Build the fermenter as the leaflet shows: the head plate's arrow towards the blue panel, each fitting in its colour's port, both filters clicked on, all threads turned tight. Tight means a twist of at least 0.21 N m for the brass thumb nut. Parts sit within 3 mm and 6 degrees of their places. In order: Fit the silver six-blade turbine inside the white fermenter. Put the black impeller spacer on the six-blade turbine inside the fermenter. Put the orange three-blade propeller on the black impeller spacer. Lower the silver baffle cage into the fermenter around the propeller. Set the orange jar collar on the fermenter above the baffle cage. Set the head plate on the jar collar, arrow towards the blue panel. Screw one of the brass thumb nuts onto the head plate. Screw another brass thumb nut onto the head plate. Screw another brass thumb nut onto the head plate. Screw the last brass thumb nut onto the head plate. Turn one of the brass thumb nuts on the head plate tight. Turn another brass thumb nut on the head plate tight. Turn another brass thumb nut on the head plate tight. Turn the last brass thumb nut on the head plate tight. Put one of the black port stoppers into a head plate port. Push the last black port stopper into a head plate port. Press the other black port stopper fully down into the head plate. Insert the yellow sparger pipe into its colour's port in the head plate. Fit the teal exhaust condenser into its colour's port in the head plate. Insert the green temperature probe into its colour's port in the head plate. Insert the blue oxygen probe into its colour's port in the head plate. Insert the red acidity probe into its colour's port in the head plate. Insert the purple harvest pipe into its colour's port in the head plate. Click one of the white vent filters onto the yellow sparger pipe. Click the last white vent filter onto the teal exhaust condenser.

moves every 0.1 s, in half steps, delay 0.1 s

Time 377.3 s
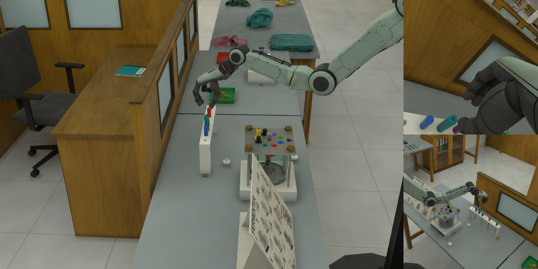C529 R498717706493600503409493542032t520531648i531582650m508582650r487549580e607673657

R500512500
R500534500
R502550499
R502552499502502499500
R500544500
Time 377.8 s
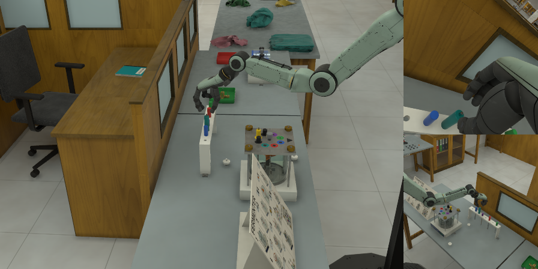C529 R498725706494600503409493542032t520531648i531582650m508582650r487549580e608674657

R499534498500500500500
R502526499t500503500i500497500m500497500
R500520500i500497499m500498499
R500516500t500501500i500498500m500499500
Rt500501500i500498500m500499500
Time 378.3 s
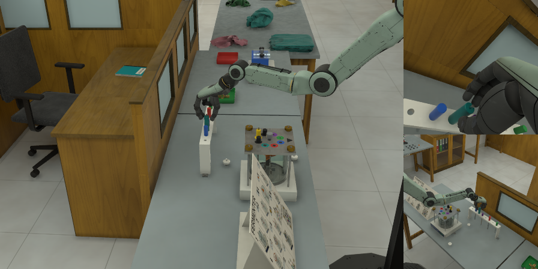C529 R498733706494600503410493542027t520533648i531579650m508580649r487549580e608674657

Rt500505499i499497500m500497500r500500499
Rt500501500i500498500m500498500r499500500
Rt500504500i500496500m500496500r500500501
Ri500495500m500496500r500500501
Ri500495500m500495500
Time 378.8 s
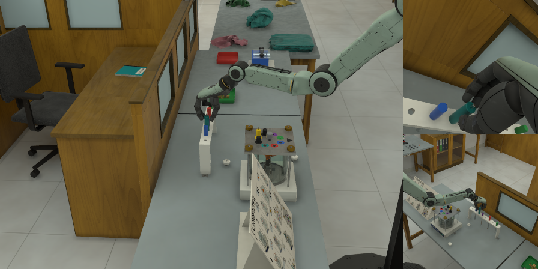C529 R498734706494600503410493542021t520536648i531576650m508577650r486548580e608674657

Rt500503500i500494500m500495500
Rt500503500i500494500m500495500
Rt500499500i500500499m500495500
Rt500502499i500498499m500499499
Rt501508498i499496499m500498499r500500498
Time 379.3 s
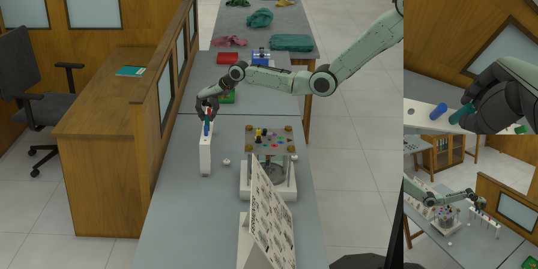C529 R498733706494600503410493542015t520536649i531571650m508570650r487549580e608674657

Rt501511497i499495499m500498498r500500496
hold
Rt501509498i499494498m500496498r500500496
Rr500500497
Rr500500497
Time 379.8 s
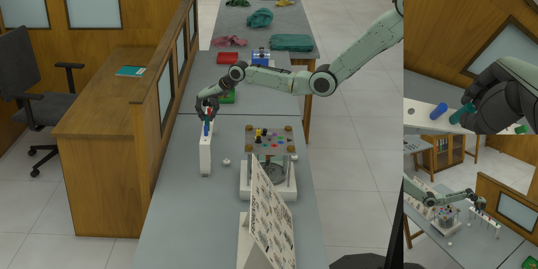C529 R498734706494600503410493542012t520539648i531570650m509571649r487549575e608674657

Rt501509498r500500497
R500498500r500501497
R500480500t501510497r500501497
R500454500r500501497
R503426492500498500500i499494498m499495498r500501497
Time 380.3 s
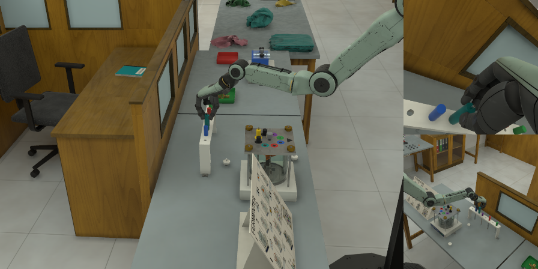C529 R498731706494600503410493542012t519539648i531570650m509571649r487550571e608674657

R508410482t502511497i499493498
R517414461500496500500t502512497r500501498
R524430439499494498500i498493498m500495498r500502499
R534446423499494498500
R541458416499494498500
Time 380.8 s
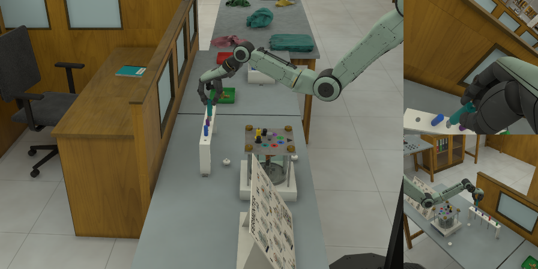C529 R502709696493600503408492539011t520539648i531570650m508571649r487552567e611677653

R550468417499494498500
R557472419499494498500
R565474425499494498500
R569476430499494498500
R571480430
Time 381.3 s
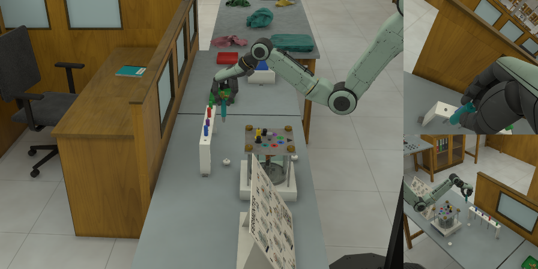C529 R517701674492600503406492534012t520539648i531570650m508571649r487552567e622686643

R576482431500496497500
R577484433500494497500
R578484434497494497500
R579490436497494497500
R579500436499494498500
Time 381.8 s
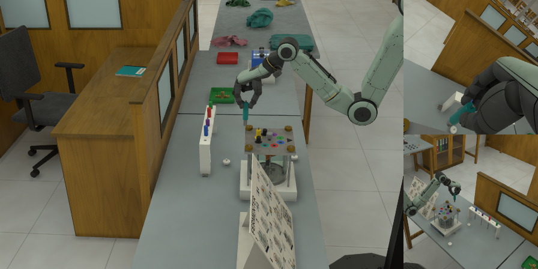C529 R538696656492600502405492530012t520539648i531570650m508571649r487552567e637693635

R572520443499494498500
R561540452500494497500
R539550469
R515550487499498498500
R502534499
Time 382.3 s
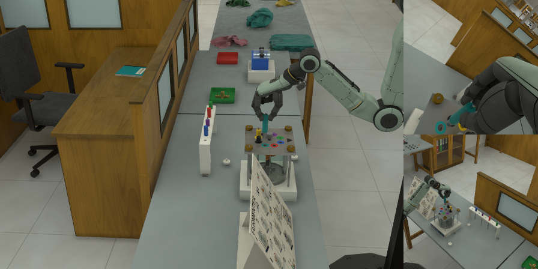C529 R554704644493600503404492526012t520539648i531570650m508571649r487552567e658696629

hold
hold
hold
R503508497498500501500
R505518496
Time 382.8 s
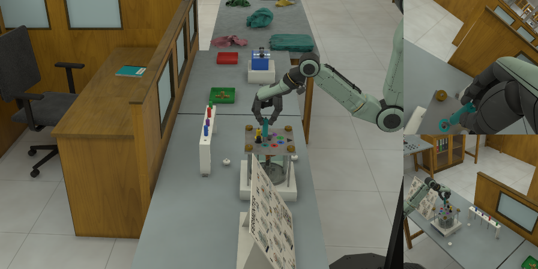C529 R553707644493600502404493526012t520539648i531570650m508571649r487552567e660696628

R503522497498500501500
R502520496
R503516495
R503512492
hold
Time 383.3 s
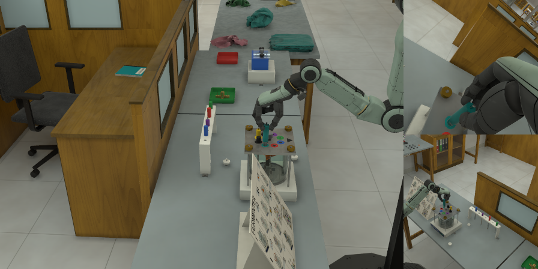C529 R554712643492600501404492526012t520539648i531570650m508571649r487552567e665697628

hold
hold
R500510500
R500518500
R500520500
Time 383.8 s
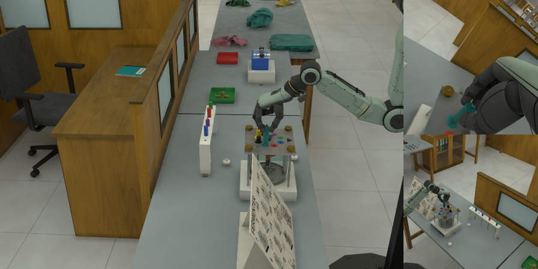C529 R554714642493600501404493526012t520539648i531570650m508570649r487552567e666697628

R500516500
R498512504
R498508507t501509498i499494498m500497499
R500506506t500503499i500498499m500499499
Rt500499500i500501500m500501500
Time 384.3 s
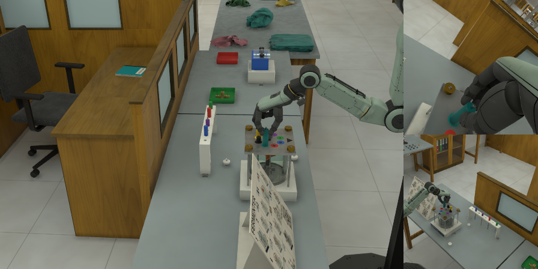C529 R554717643492600501404492526012t520539648i531570650m508571649r487552567e667696627

hold
Rt500499500i499501500m500501500
Rt500499500i500501500m500501500
Rt500497500i500503500m500503500
Rt500495500i500507500m500506500r500498503
Rt500496500r500497507
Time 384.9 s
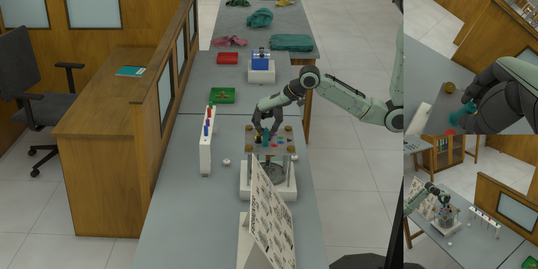C529 R554718643492600501404492526017t519537648i531572650m508573649r487552567e667697627

Rt500499500m500503500r500497508
R500498500t500501500i500501499r500498508
R500490500r500499505
R500482500r500500504
R500476500
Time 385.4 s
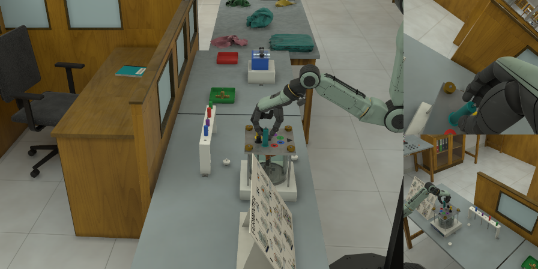C529 R554717643492600501404492526025t519534648i531578650m508578649r487548578e667697627

R500476500
R500484500
hold
hold
hold
